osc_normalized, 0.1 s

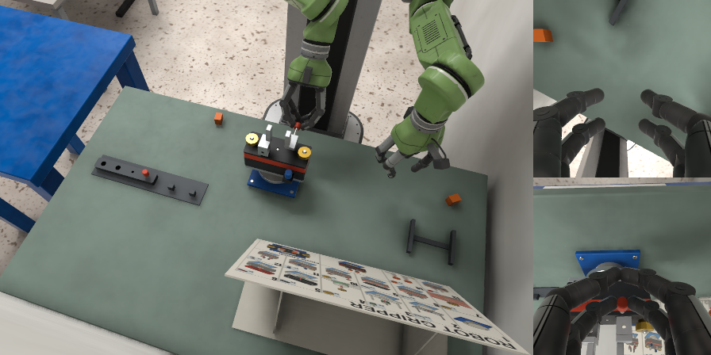R 400 22 905, 52 0 -85, 0 100 0, 0, tips 19 -7 144, 18 5 143, -18 12 145, -18 -12 146. L 451 261 910, 0 0 -100, 54 -84 0, 38, tips 18 27 147, 18 -27 146, -18 -27 147, -18 27 147. Base. Camera 933 111 1603, -46 -15 -88, -30 95 -1

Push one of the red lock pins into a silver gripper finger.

[0.035, 0.006, 0.021, 0.004, -0.019, -0.004, 1.00, 0.000, 0.000, 0.000, 0.000, 0.000, 0.000, 0.000, 0.000, 0.000, 0.000, 0.000, 0.000, 0.000, 0.000, 0.000, 0.000, 0.000, 0.000, 0.41, 0.000, 0.000, 0.000, 0.000, 0.000, 0.000, 0.000, 0.000, 0.000, 0.000, 0.000, 0.000, 0.000, 0.000, 0.000]
